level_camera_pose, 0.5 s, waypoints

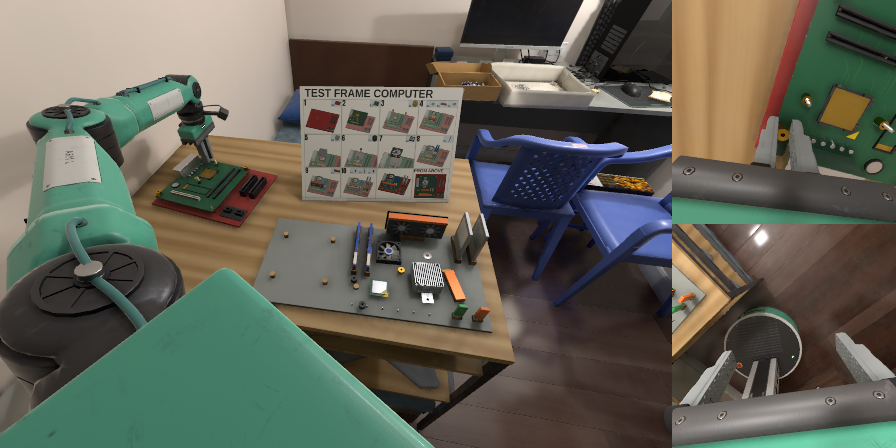R 430 294 65, 0 100 0, 77 0 -64, 110. L -406 533 782, 0 100 0, -18 0 -98, 13. Base. Head 40 47. Camera 577, 0 73 68, 100 0 0
R608573266500600500577500436110 L398633446500600500482500402013 B500500500 E500500

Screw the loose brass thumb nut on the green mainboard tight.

L398633445500600500447500415010
